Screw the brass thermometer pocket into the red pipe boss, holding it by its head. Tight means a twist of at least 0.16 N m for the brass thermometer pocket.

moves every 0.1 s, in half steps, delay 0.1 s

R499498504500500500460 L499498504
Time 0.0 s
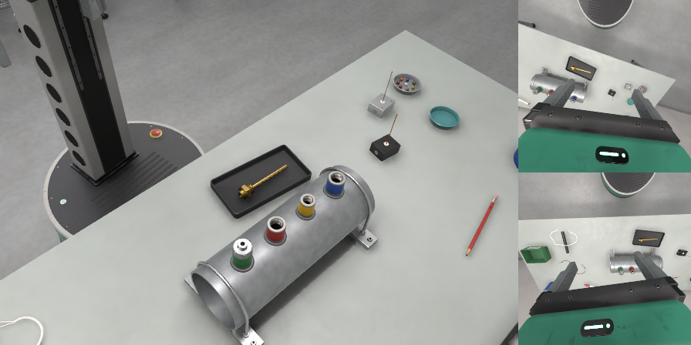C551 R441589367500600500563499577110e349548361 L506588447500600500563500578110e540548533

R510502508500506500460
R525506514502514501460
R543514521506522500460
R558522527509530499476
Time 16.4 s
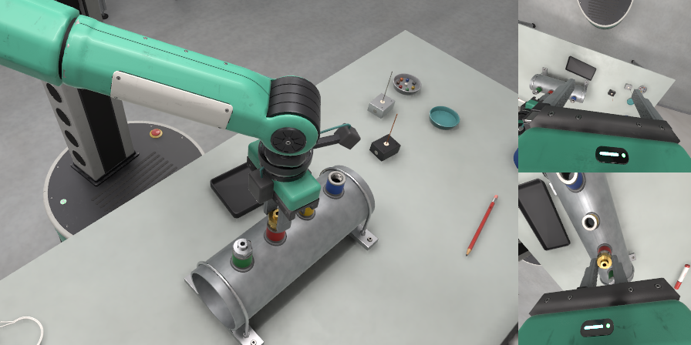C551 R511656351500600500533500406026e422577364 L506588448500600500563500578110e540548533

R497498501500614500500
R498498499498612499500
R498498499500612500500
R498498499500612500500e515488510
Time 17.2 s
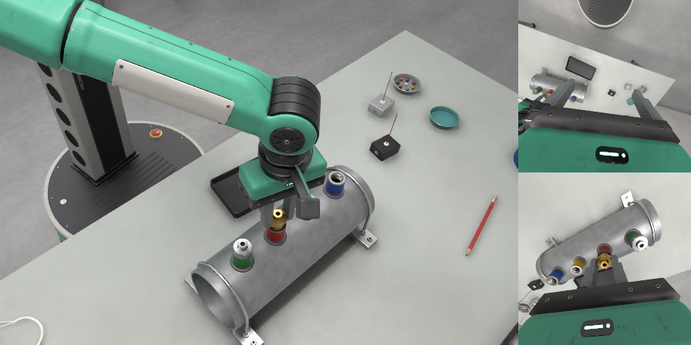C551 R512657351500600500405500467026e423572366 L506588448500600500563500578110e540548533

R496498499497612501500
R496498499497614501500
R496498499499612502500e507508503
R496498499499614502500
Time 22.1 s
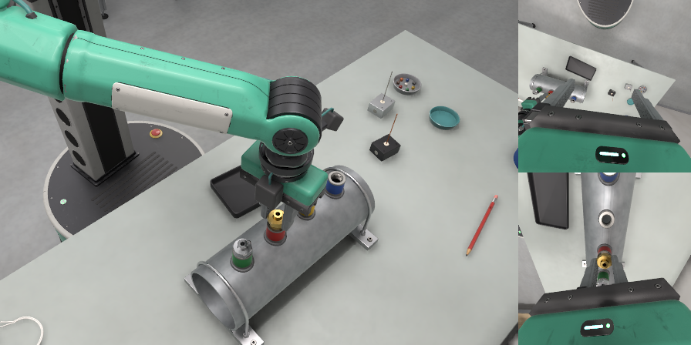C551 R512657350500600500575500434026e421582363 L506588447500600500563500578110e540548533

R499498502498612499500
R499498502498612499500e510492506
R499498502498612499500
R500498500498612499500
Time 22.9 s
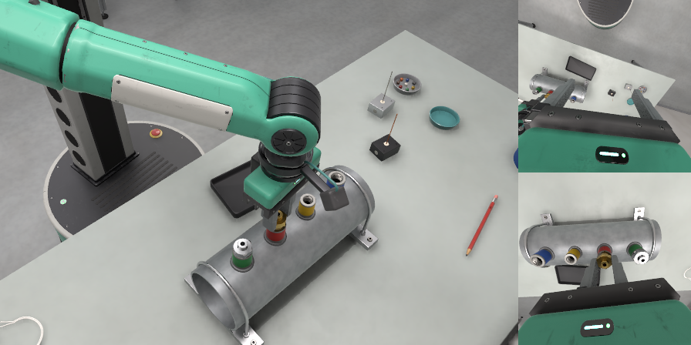C551 R512657351500600501427500432026e422579364 L506588448500600500563500578110e540548533

R500500500497614501500
R498500499497614501500
R498500499497612501500e511488511
R498500499497612501500
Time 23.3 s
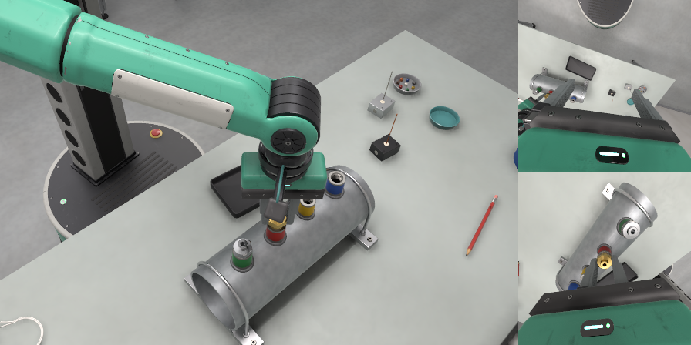C551 R512657351500600500402500519026e423575365 L506588448500600500563500578110e540548533

R498500499499614502500
R498500499499612502500
R497500501499586502500
R497500501500542500500
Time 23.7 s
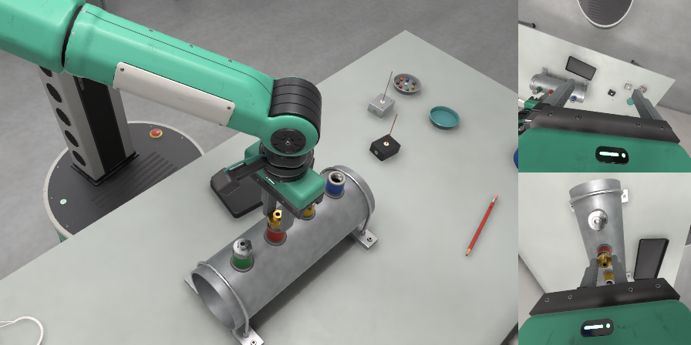C551 R512657351500600500446500584026e424572366 L506588448500600500563500578110e540548533

R497500501500512500500
hold
hold
R496500500500500500514
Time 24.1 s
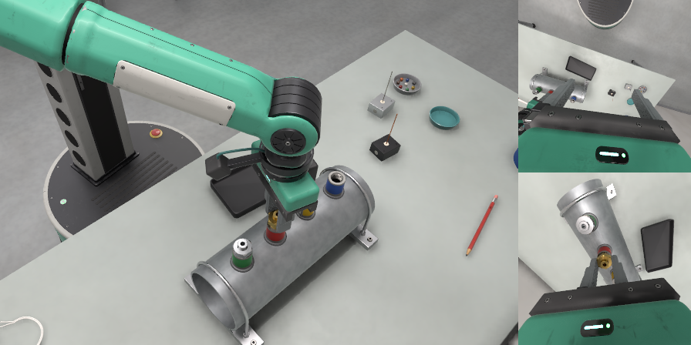C551 R512657351500600500456500590026e424572366 L506588448500600500563500578110e540548533

hold
R497498501
hold
R499496502500474500500
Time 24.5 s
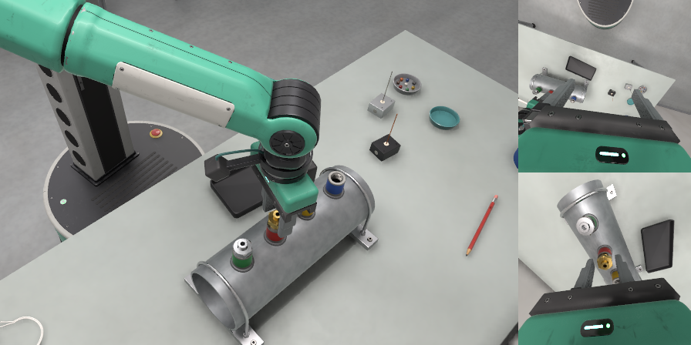C551 R512657350500600500456500590040e423572366 L506588447500600500563500578110e540548533

R499498502500430500500
R499498502500400500500e502514501
R497498501500390500500
R497498503500388500500
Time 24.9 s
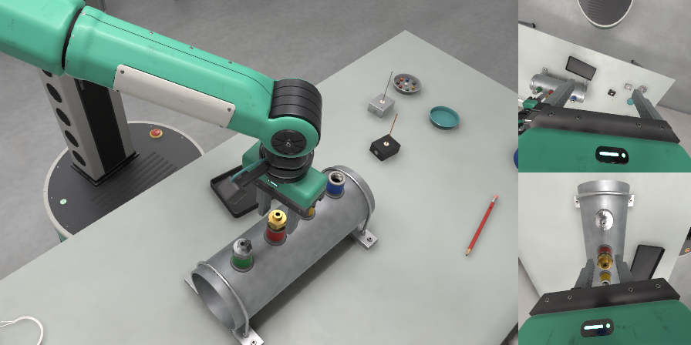C551 R512657350500600500411500545040e423574365 L506588448500600500563500578110e540548533

R497498503500386500500
R497498501500388500500
R498498499500388500500
R499498502501388498500e504514500
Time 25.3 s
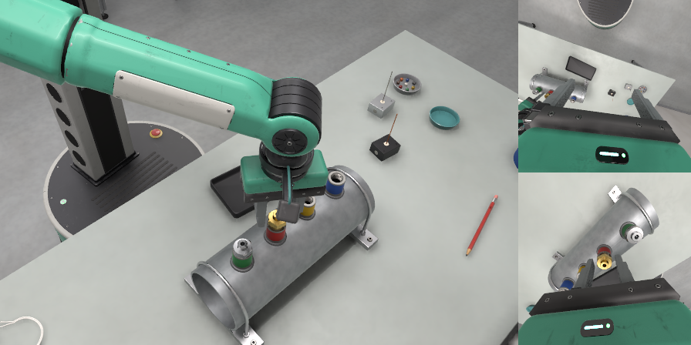C551 R512657350499600500407499464040e422577364 L506588448500600500563500578110e540548533

R499498502501388498500
R499496504500388500500
R497498503500386500500
R499498502500386500500
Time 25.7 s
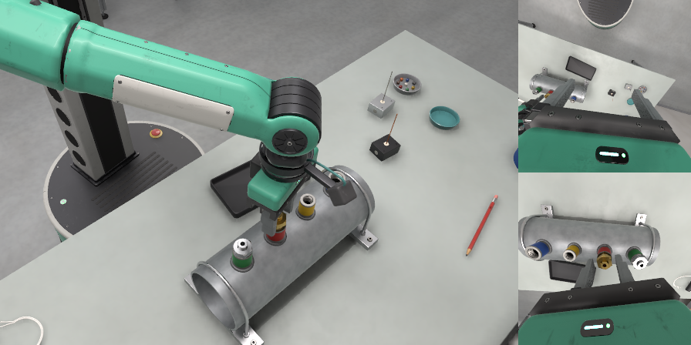C551 R512657351500600500464500407040e421579363 L506588448500600500563500578110e540548533

R497498501500386500500
R499498502500388500500e507510503
R497498501500388500500
R499496502500388500500
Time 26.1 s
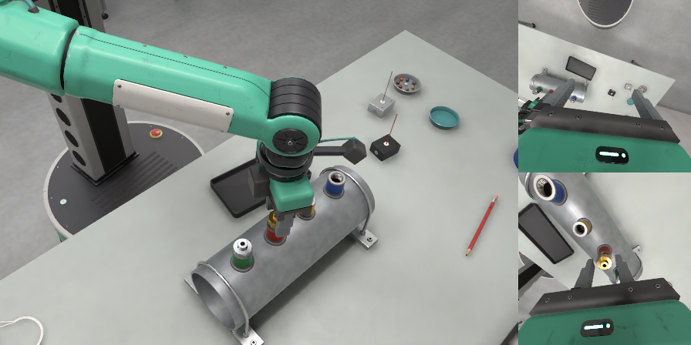C551 R512657351500600499546500411040e421581363 L506588448500600500563500578110e540548533

R497498501502388501500
R497498501502388501500
R497498501500388500500
R497498501500414500500
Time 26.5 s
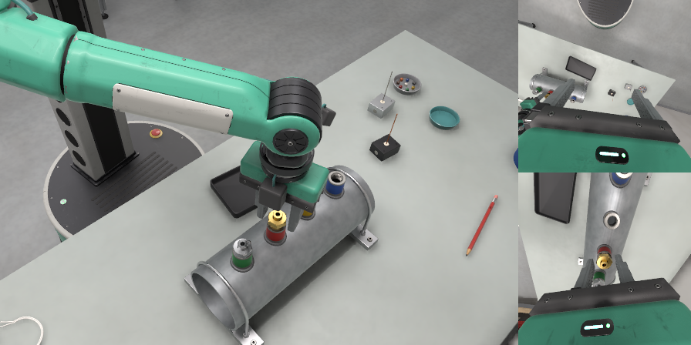C551 R512657350500600500594500465040e421583362 L506588448500600500563500578110e540548533

R499498504500458500500
hold
R499498502500498500500
R497498501500500500480
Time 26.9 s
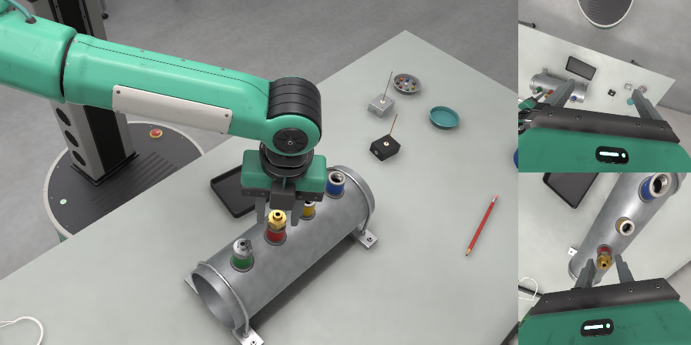C551 R512657351500600500600500493040e420584362 L506588448500600500563500578110e540548533

hold
hold
hold
R499498502500526500500e510498506
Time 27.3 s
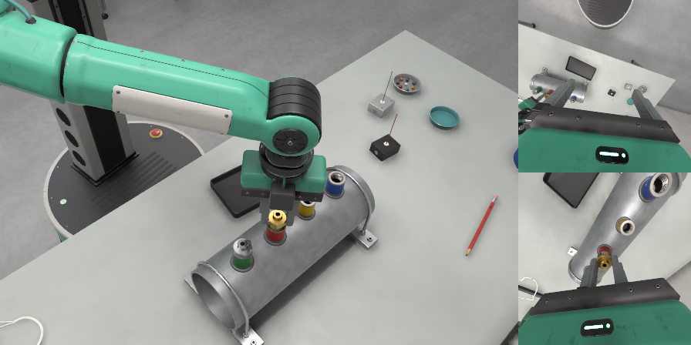C551 R512657351500600500600500493027e420584362 L506588448500600500563500578110e540548533

R499498502500570500500
R499498502500600500490
R499498502498610499500
R499498502498614499500e510494506
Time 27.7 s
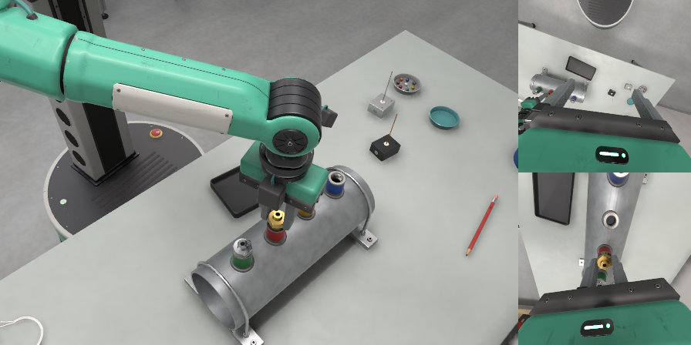C551 R512657351500600500582500443026e421583363 L506588448500600500563500578110e540548533

R497498501498612499500
R497498501498612499500
R497498501498612499500
R499498502498614499500e514490508
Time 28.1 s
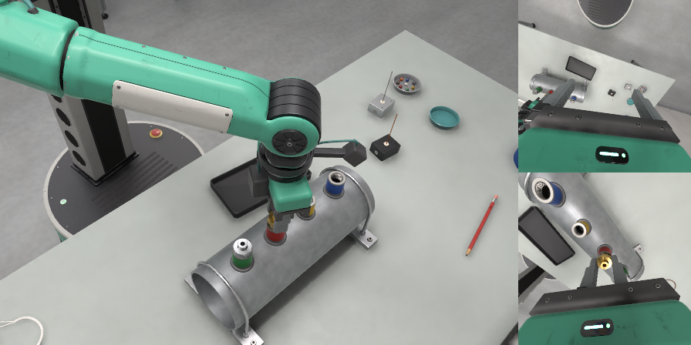C551 R512657351500600500512500401026e421581363 L506588448500600500563500578110e540548533

R499498502498612499500
R499498502498612499500
R497498501497612501500
R497498501497614501500
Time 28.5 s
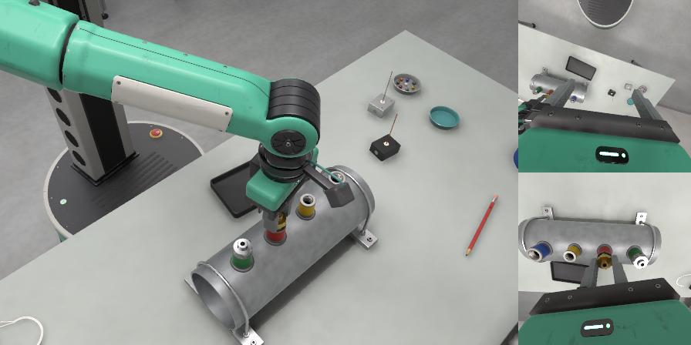C551 R512657351500600500435501424026e421579363 L506588448500600500563500578110e540548533

R497498501497614501500
R497498501499612502500e515492510
R497498501499614502500
R497498501499612502500
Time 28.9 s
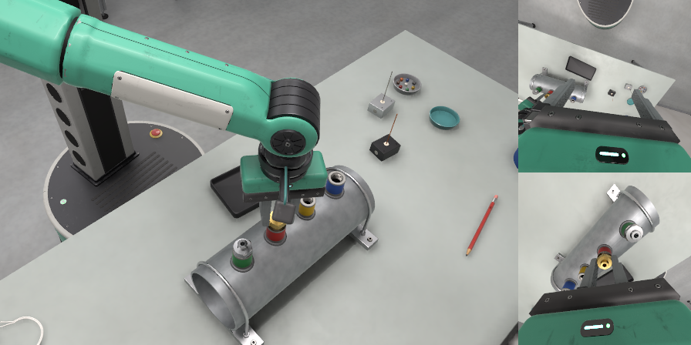C551 R512657351500600500400500498026e422576364 L506588448500600500563500578110e540548533

R497498501499614502500
R497498501499612502500
R497498501499612502500e517488513
R497498501499588502500
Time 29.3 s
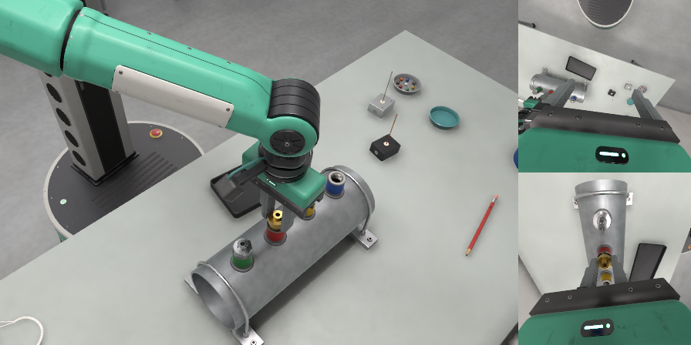C551 R512657351501600500439500580026e423573366 L506588448500600500563500578110e540548533

R497498501499544502500
hold
hold
R497498501500500500514
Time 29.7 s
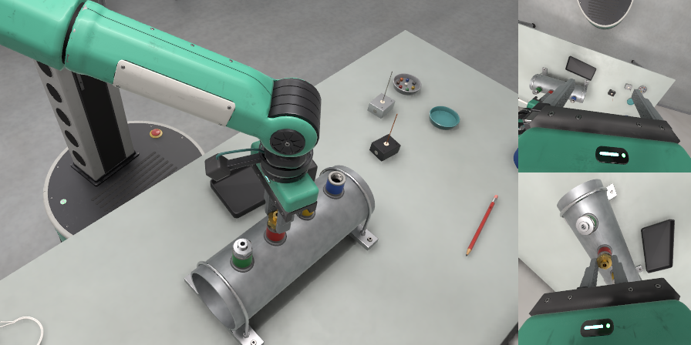C551 R512657351500600500456500590026e424572366 L506588448500600500563500578110e540548533

hold
hold
hold
R499498502499492502500
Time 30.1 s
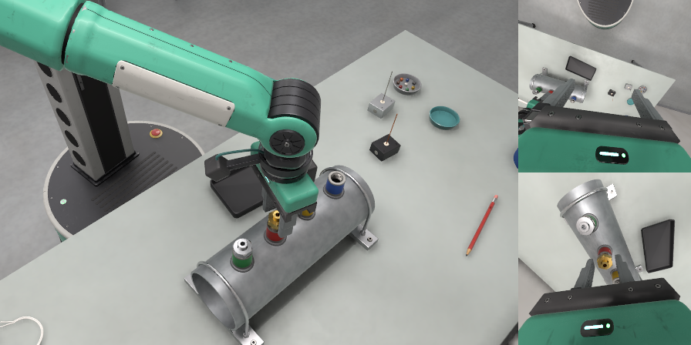C551 R512657350500600500456500590040e424572366 L506588448500600500563500578110e540548533

R499498502500454500500
R497498503500412500500
R496498500500390500500
R499496502500386500500
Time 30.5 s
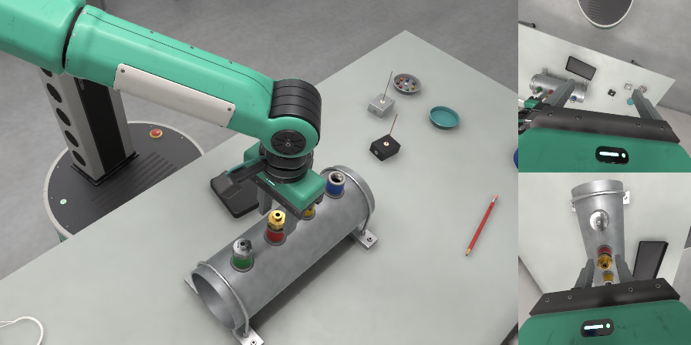C551 R512657351500600500422500563040e423573365 L506588448500600500563500578110e540548533

R499498502500386500500
R499498502500388500500
R497498501500390500500
R497498503500388500500e502510501
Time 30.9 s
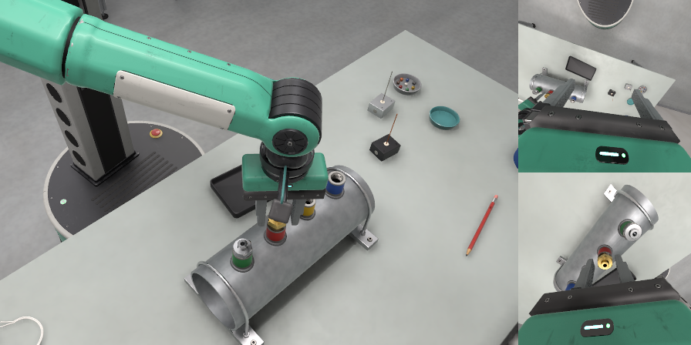C551 R512657350500600500401500484040e422577364 L506588448500600500563500578110e540548533

R497498501500388500500
R499496502500388500500
R499498502502386501500
R499498502502388501500
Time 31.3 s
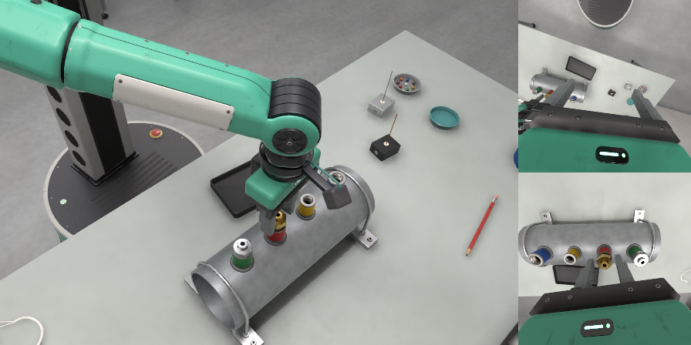C551 R512657350500600500455500411040e422579364 L506588448500600500563500578110e540548533

R497498501501386498500
R497498503501388498500
R497498501500388500500e507510503
R499498502500388500500
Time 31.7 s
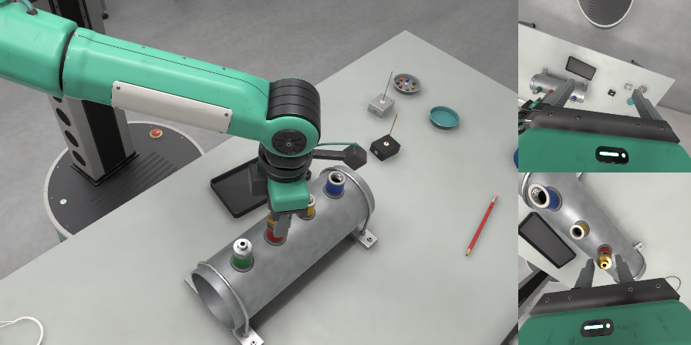C551 R512657350500600500536500407040e421581363 L506588447500600500563500578110e540548533

R499498502500386500500
R497498501500388500500
R497498501500388500500
R497498501500396500500
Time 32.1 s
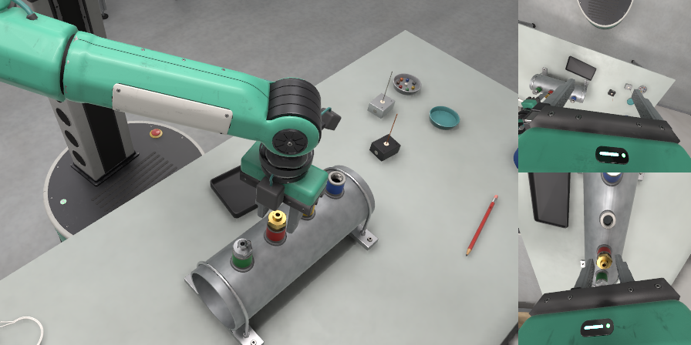C551 R512657350500600500594500465040e420584362 L506588448500600500563500578110e540548533

R497498501500434500500
hold
hold
R499498504500500500480
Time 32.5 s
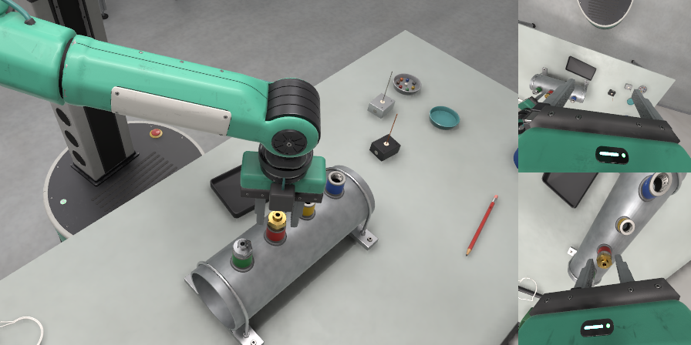C551 R512657350500600500600500493040e420584362 L506588448500600500563500578110e540548533

hold
hold
hold
R499498502500508500500
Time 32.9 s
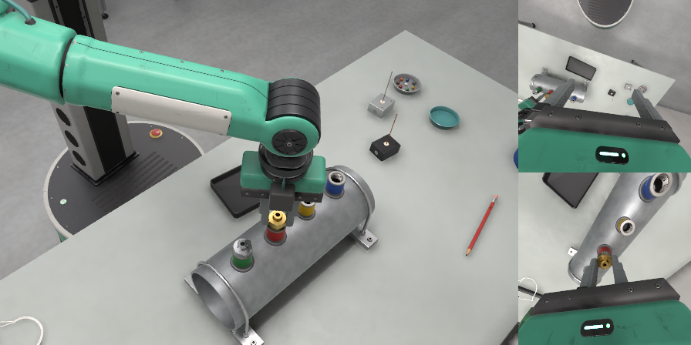C551 R512657351500600500600500493027e420584362 L506588448500600500563500578110e540548533

R499498502500546500500e510496506
R499498502500588500490
R499498502500608500500
R499498502500612500500
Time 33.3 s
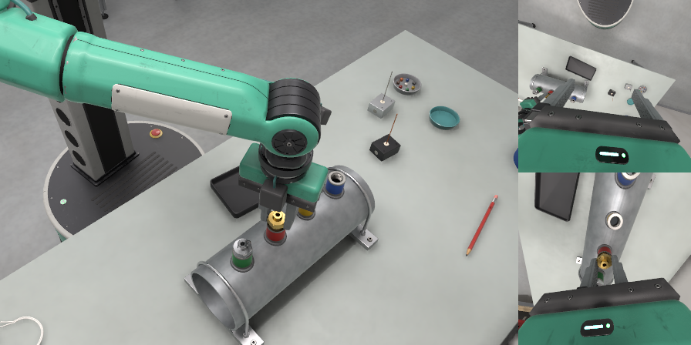C551 R512657351500600500582500443026e420583362 L506588448500600500563500578110e540548533

R499498502500614500500
R499498502500612500500e508490507
R499498502500614500500
R499498502500612500500
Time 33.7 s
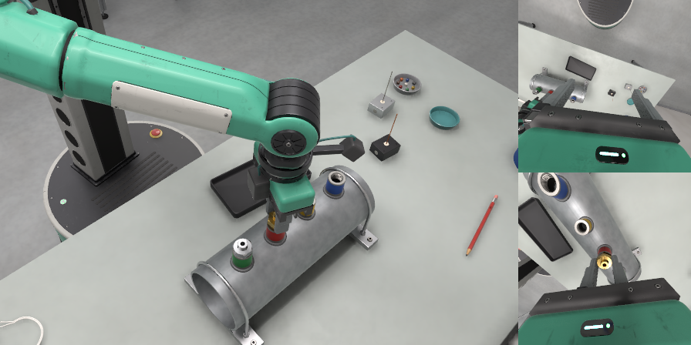C551 R512657351500600500513500401026e421581363 L506588448500600500563500578110e540549533

R499498502498614499500
R499498502500612500500
R499498502500612500500
R500498500497612501500
